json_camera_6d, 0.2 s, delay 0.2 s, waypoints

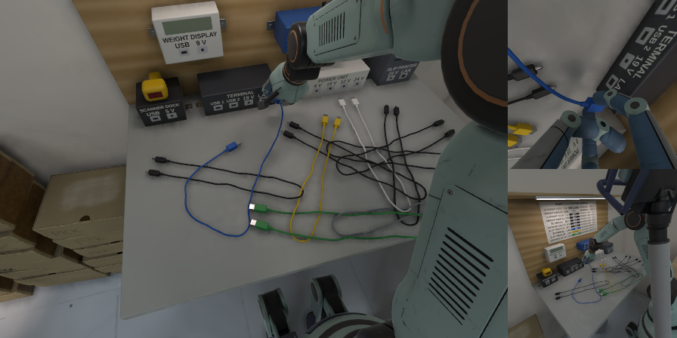R 69 -191 671, -13 9 99, -22 -97 6, 20, tips 0 28 102, 13 1 145, -13 1 145. Base. Head -15 56. Camera 1371, 0 -56 -83
{"arm": {"position": [0.069, -0.191, 0.671], "rotation": [-0.967, 0.208, -0.146, -0.218, -0.974, 0.058], "gripper": 0.020, "thumb": [0.000, 0.028, 0.102], "index": [0.013, 0.001, 0.145], "middle": [-0.013, 0.001, 0.145]}, "base": [0.000, 0.000, 0.000], "head": [-0.259, 0.976]}

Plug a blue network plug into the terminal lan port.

{"arm": {"position": [0.063, -0.187, 0.678], "rotation": [-0.967, 0.208, -0.146, -0.218, -0.974, 0.058], "gripper": 0.006, "thumb": [0.000, 0.028, 0.101], "index": [-0.007, -0.002, 0.134], "middle": [0.007, -0.002, 0.134]}, "base": [-0.001, 0.000, 0.000], "head": [-0.256, 0.974]}
